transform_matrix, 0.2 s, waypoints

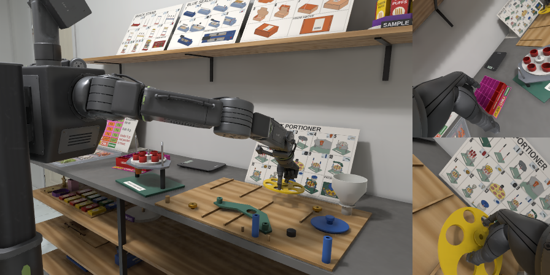R 607 -496 73, -3 3 -100, 100 -7 -3, 40, tips 13 5 105, 13 79 106, 5 37 54, -8 34 49, -18 34 44. L 503 321 331, 0 0 -100, -92 39 0, 54, tips 13 6 104, 12 -85 105, 5 -36 62, -8 -34 55, -18 -32 50. Base. Camera -448 -795 420, 85 50 -16, 51 -86 1
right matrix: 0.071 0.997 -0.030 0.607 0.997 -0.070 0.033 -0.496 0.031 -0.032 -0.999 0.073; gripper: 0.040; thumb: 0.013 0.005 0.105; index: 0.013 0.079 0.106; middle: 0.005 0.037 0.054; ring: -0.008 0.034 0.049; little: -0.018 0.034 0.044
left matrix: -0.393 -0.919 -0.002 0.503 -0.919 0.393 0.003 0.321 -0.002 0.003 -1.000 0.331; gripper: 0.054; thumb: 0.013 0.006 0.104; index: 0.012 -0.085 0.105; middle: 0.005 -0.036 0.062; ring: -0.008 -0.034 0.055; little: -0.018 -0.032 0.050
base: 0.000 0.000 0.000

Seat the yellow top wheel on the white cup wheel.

right matrix: 0.001 1.000 -0.027 0.590 1.000 0.000 0.029 -0.400 0.029 -0.027 -0.999 0.131; gripper: 0.026; thumb: 0.013 0.016 0.105; index: 0.013 0.069 0.107; ring: -0.008 0.035 0.048; little: -0.018 0.035 0.043
left matrix: -0.393 -0.919 -0.001 0.503 -0.919 0.393 0.002 0.321 -0.001 0.001 -1.000 0.331; middle: 0.005 -0.036 0.061; little: -0.018 -0.033 0.050
base: 0.000 0.001 0.000
